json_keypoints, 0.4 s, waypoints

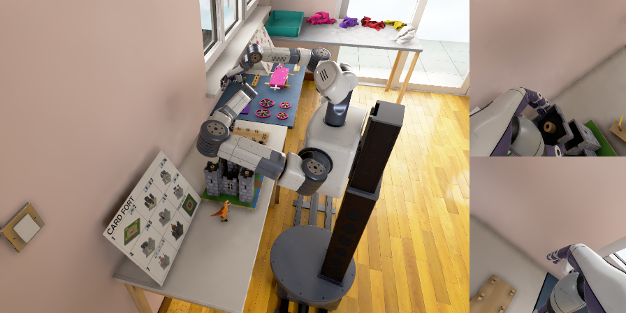R 617 -316 272, 0 0 -100, 98 22 0, 96, tips 15 -13 123, 24 104 125, 6 106 125, -10 40 66, -21 39 60. L 516 -19 245, 0 0 -100, -98 -19 0, 54, tips 15 -12 125, 23 -82 126, 6 -82 125, -10 -43 56, -22 -41 51. Base. Camera -45 977 1060, 35 -67 -65, -90 -44 -2
{"right": {"points": [616.6, -315.5, 392.2, 560.3, -328.7, 272.1, 673.5, -303.1, 272.3], "thumb": [15.0, -12.6, 122.6], "index": [23.5, 104.1, 124.9], "middle": [6.1, 106.3, 124.9], "ring": [-9.8, 40.5, 65.7], "little": [-21.4, 38.7, 59.7]}, "left": {"points": [516.3, -19.1, 364.9, 479.8, -25.6, 244.9, 552.9, -11.6, 245.0], "thumb": [15.2, -12.2, 124.6], "index": [23.3, -81.6, 125.5], "middle": [6.4, -81.6, 125.1], "ring": [-10.4, -43.2, 55.7], "little": [-21.8, -41.4, 50.8]}, "base": [0.0, 0.0, 0.000]}

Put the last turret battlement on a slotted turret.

{"right": {"points": [616.4, -316.1, 392.0, 560.1, -329.1, 271.8, 673.3, -303.6, 272.1], "index": [23.6, 105.7, 123.7], "middle": [6.1, 106.5, 124.9], "ring": [-9.9, 40.8, 65.2], "little": [-21.2, 38.8, 59.8]}, "left": {"points": [515.6, -19.3, 308.9, 486.7, -24.6, 188.8, 545.1, -13.5, 189.0], "thumb": [15.9, -21.1, 123.4], "index": [23.7, -77.9, 124.5], "middle": [6.3, -77.1, 124.3], "ring": [-10.6, -43.6, 55.4], "little": [-21.4, -41.4, 50.8]}, "base": [0.0, -0.1, 0.000]}
